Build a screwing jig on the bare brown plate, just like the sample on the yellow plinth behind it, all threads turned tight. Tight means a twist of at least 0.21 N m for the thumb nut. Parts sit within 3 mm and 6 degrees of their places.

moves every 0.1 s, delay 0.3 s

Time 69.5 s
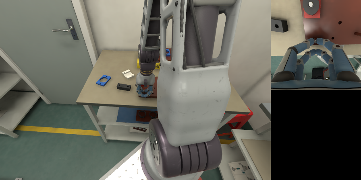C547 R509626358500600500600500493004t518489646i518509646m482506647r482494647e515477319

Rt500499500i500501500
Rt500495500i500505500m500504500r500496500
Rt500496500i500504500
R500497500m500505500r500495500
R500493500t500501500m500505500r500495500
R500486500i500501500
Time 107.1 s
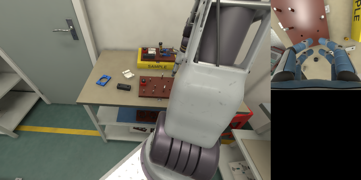C547 R562611384498600502532499595014t518485647i518515647m482515647r482485647e540480321

R550502521
R550503521499500499500
R550503521
R549504521500500499500
R550504521
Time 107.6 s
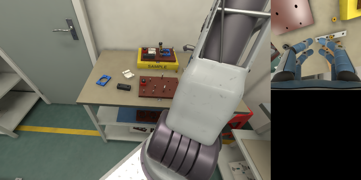C547 R588612394498600501532500595014t518485647i518515647m482515647r482485647e553488330

R550505521
R550506522500500499500
R548507521
R542509518
R534509514500500499500
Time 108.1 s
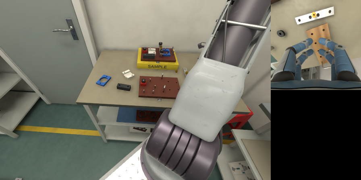C547 R613614405499600500532500595014t518485647i518515647m482515647r482485647e567502338

R523508510
R514507506
R507505503
R503504501
hold
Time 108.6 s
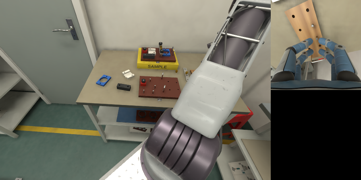C547 R628618411500600500532500595014t518485647i518515647m482515647r482485647e576514344

hold
hold
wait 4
R500506500
R500511499
R500517499
